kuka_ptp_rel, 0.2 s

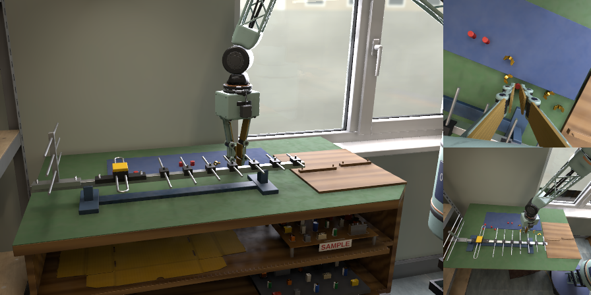R joints 27 48 111 0 22 47, 675 -334 831, 0 0 -100, -97 -26 0, 14. Torso joints 157. Base. Camera 1046 933 1293, -23 -93 -29, -97 24 0

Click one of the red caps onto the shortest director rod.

PTP_REL {A1 -0.05, A2 -2.01, A3 0.45, A4 0.00, A5 1.53, A6 0.05}
GRIP(0.0)
